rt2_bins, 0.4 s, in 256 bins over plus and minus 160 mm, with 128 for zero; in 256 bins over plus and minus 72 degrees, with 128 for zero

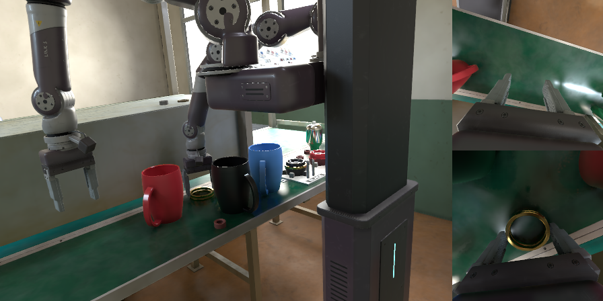R 451 35 778, 0 -1 -100, 34 94 -1, 87. L 288 475 939, 0 0 -100, -9 100 0, 66. Base. Camera -455 627 1197, 76 -60 -25, -64 -76 -9

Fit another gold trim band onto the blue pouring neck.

0 124 109 175 128 128 128 31 128 128 128 128 128 128 76 128 128 128
